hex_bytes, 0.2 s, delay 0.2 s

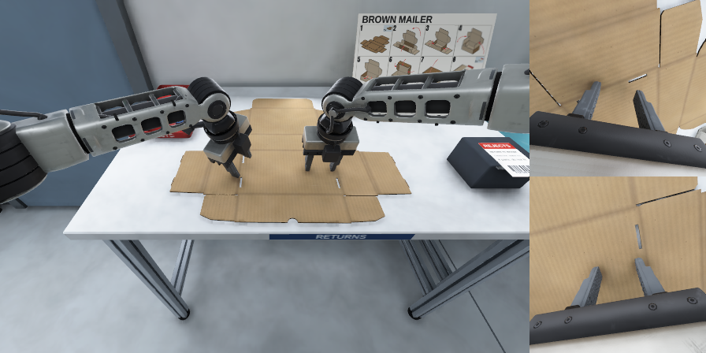R 142 403 439, 0 97 23, 100 0 -1, 53. L -60 394 439, 18 95 26, 45 -32 83, 52. Base. Head 0 45. Camera 1220, 0 71 70, 100 0 0

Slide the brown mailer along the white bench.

67375A7AE8097C97EA8537F465179E8677AF6DC85C800800800800800
